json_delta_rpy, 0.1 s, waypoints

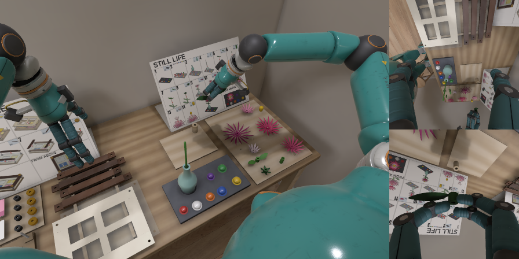R 561 -120 245, 46 20 -86, -40 91 -1, 7, tips 0 -15 130, 12 12 131, -12 6 130. L 477 291 343, -4 -19 -98, 98 -18 -1, 126, tips 0 75 145, 12 -74 147, -12 -74 147. Base. Camera 47 227 750, 58 -32 -75, -49 -87 -1

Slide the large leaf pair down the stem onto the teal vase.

{"right": {"position": {"x": -57.4, "y": 76.0, "z": 24.7}, "rotation": {"roll": 0.1, "pitch": 0.1, "yaw": 0.1}, "grip": 0.00, "thumb": {"thumb_x": 0.0, "thumb_y": 3.3, "thumb_z": -1.6}, "index": {"index_x": 0.0, "index_y": -3.7, "index_z": -2.0}, "middle": {"middle_x": 0.0, "middle_y": -0.1, "middle_z": 0.1}}, "left": {"position": {"x": -0.2, "y": -0.4, "z": 0.2}, "rotation": {"roll": -0.1, "pitch": 0.0, "yaw": -0.3}}}
